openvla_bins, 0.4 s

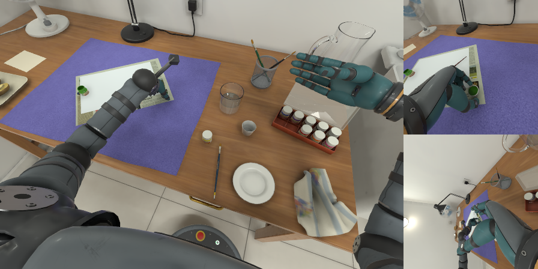R 218 -139 362, -97 -23 -5, 9 -54 84, 96, tips 15 -12 123, 21 106 124, 4 106 125, -13 107 122, -28 104 102. L -146 -158 699, 28 33 90, 59 68 -43, 23, tips 15 -20 124, 15 -72 125, 7 -44 73, -10 -40 65, -21 -39 59. Camera 1281, 0 -53 -85

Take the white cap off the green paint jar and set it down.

128 128 128 128 128 128 255 128 128 128 128 128 128 128 128 128 128 128 128 128 128 128 128 128 128 128 128 128 40 128 126 129 128 130 129 128 128 130 128 128 130 128 128 129
